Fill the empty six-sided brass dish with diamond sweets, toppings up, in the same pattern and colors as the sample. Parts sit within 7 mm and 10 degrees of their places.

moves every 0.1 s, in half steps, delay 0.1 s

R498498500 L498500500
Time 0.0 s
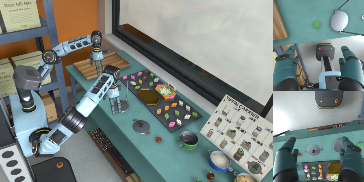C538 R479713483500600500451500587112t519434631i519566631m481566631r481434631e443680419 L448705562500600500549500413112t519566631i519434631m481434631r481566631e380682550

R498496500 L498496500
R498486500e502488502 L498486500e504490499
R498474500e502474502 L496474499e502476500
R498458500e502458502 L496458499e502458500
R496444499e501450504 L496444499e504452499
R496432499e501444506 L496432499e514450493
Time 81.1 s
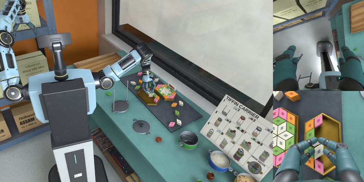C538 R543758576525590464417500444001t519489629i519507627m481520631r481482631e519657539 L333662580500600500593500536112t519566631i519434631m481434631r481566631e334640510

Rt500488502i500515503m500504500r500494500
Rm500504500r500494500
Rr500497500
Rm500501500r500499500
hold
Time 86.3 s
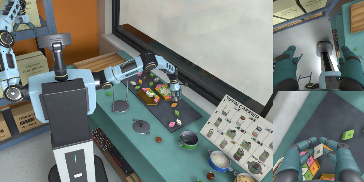C538 R590754558533594489467501406003t519489629i519509628m481519631r481481631e526660521 L333662580500600500593500536112t519566631i519434631m481434631r481566631e335640510

R368494525500462502500
R367496527500460502500
R366500524500460502500
R370502525500462502500t500496502i500506503m500494498r500506498
R387504521500468502500
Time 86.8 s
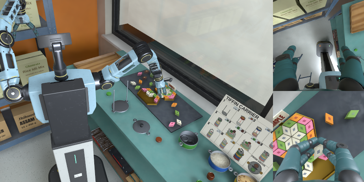C538 R564753564535593498494500400000t519491628i519505627m481519631r481481631e517646520 L333662580500600500593500536112t519566631i519434631m481434631r481566631e335640510

R411504516502476502500t500498501i500503501m500492497r500508497e481482502
R445504509501484504500t500503498i500496498m500487495r500513495e492492498
Rt500505498i500493497m500485495r500515495e501500496
R492500500500498502500
Ri500497499
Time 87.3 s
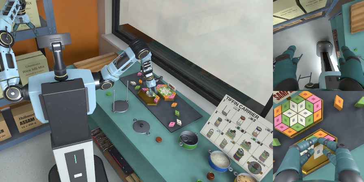C538 R549754567534594503508500400000t519492628i519506627m481518631r481481631e513642521 L333662580500600500593500536112t519566631i519434631m481434631r481566631e335640510

Rt500498501i500502501m500490497r500510497
Rt500495501i500506502m500494498r500506498
R499502496t500496501
R499510494t500501500i500500499m500490497r500511497
R499516494t500505499i500494498m500485495r500515495
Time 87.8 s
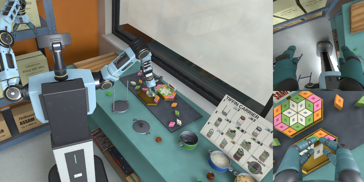C538 R549754567534594503507500400006t519488629i519510629m481519631r481481631e513642521 L333662580500600500593500536112t519566631i519434631m481434631r481566631e335640510

R499520496
R500518498i500495498
R504514501t500501499
R507508504t500498500i500502500m500490496r500510496
R509504506t500496501i500506502m500494498r500506498
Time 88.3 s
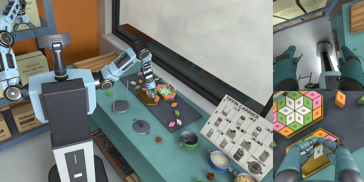C538 R550758567534594503507500400000t519492629i519505627m481519631r481481631e514643524 L333662580500600500593500536112t519566631i519434631m481434631r481566631e335640510

R509500506t500497501i500504502m500492498r500508498
R507498506t500502500i500498500m500487496r500513496
R505498503t500504499i500494498m500485495r500515495
R504500501
R502500500t500500499i500498498m500487495r500513495
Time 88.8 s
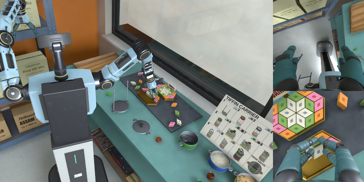C538 R552758569534594502507500400000t519491629i519506628m481519631r481481631e515645524 L333662580500600500593500536112t519566631i519434631m481434631r481566631e335640510

Rt500494501i500507502m500494498r500506498
Rt500487502i500516503m500502499r500498499
Rt500486503i500518504m500505500r500495500
Rt500490501i500513502m500505500r500495500
Rm500504500r500496500
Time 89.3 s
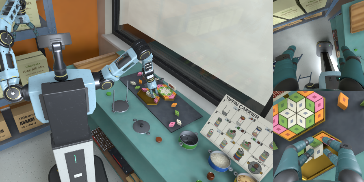C538 R552758569534594503507500400025t519479631i519520631m481522631r481478631e515645525 L333662580500600500593500536112t519566631i519434631m481434631r481566631e335640510

Rm500502500r500498500
hold
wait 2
R498488502500490500500
R498478510500482500500
R497474532500476498500
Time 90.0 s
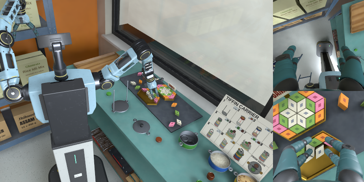C538 R552758569534594503510500400032t519476631i519524631m481524631r481476631e515645524 L333662580500600500593500536112t519566631i519434631m481434631r481566631e335640510

R498478557501474496500
R498482585503472495500
R498484604504470493500
R497488616504468491500
R497492620504468491500
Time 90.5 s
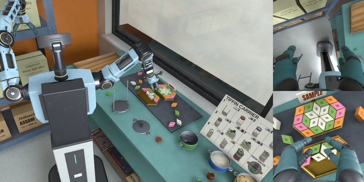C538 R551754584535593511529500404032t519476631i519524631m481524631r481476631e517647525 L333662580500600500593500536112t519566631i519434631m481434631r481566631e335640510

R495496620504466491500
R495500616506466491500
R497502600506470493500
R497504579505478495500
R498502549
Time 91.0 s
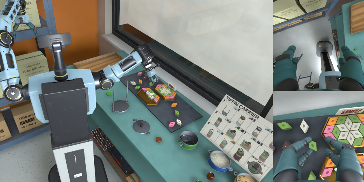C538 R551754608537591520549499413032t519476631i519524631m481524631r481476631e521657535 L333662580500600500593500536112t519566631i519434631m481434631r481566631e335640510

hold
hold
R498498498502498498500
hold
hold
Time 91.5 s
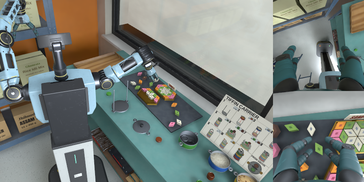C538 R551754612537590523553500415032t519476631i519524631m481524631r481476631e522660537 L333662580500600500593500536112t519566631i519434631m481434631r481566631e334640510

R500498498
R500506498
R502520498500498500500
R500532498
R500534498
R500528498
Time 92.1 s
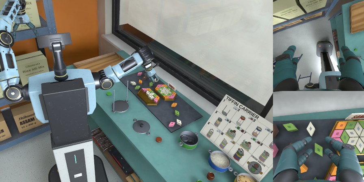C538 R551757612537590523554500416032t519476631i519524631m481524631r481476631e522662538 L333662580500600500593500536112t519566631i519434631m481434631r481566631e335640510

R498518498
R498512498t500511500i500489500m500489500r500511500
R498508498t500502500i500495499m500495499r500505499
Rt500503500i500497500m500496500r500504500
Rt500504500i500495500m500500499r500500499
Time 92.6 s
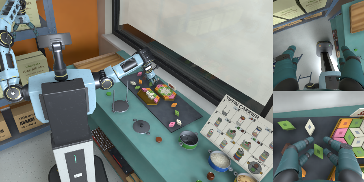C538 R551761613537590523554500416020t519482631i519518631m481520631r481480631e523664539 L333662580500600500593500536112t519566631i519434631m481434631r481566631e334640510

Rt500504500i500496500m500499500r500500501
Rt500504500i500496500m500499500r500501500
Rt500500499i500498499m500497499r500503499
Rt500503499i500494498m500492498r500508498
R498492498t500506498i500490496m500487496r500513496
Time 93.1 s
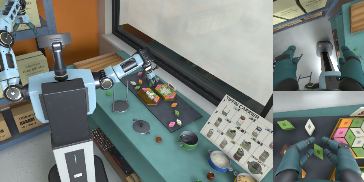C538 R551762613537590523554500416013t519485630i519514630m481520631r481480631e523665539 L333662580500600500593500536112t519566631i519434631m481434631r481566631e335640510

R498484498t500506498i500490496m500487496r500513496
R499472496500504500500i500494497
R497458493500514500500
R491456477500524500500
R477462454500528500500i500499500
